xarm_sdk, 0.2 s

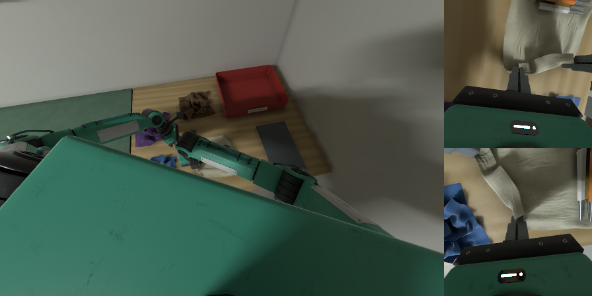R 366 224 31, 1 -2 -100, 49 -87 2, 2. L 454 322 32, 7 -48 -87, -85 -49 20, 2. Base. Head 18 62. Camera 115 23 779, 44 14 -88, 31 -95 0
right.set_servo_cartesian([366.4, 223.9, 31.2, 178.6, 0.0, 29.5])
right.set_gripper_position(16)
left.set_servo_cartesian([454.4, 322.2, 31.9, 166.9, -26.3, -54.3])
left.set_gripper_position(16)
base.move(0.0, 0.0, 0.0)
head.move(18.0, 62.0)

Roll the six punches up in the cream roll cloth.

right.set_servo_cartesian([365.0, 228.9, 29.4, 181.4, 0.0, 29.5])
right.set_gripper_position(0)
left.set_servo_cartesian([453.8, 325.9, 29.2, 166.6, -26.8, -54.1])
left.set_gripper_position(20)
head.move(17.9, 62.0)
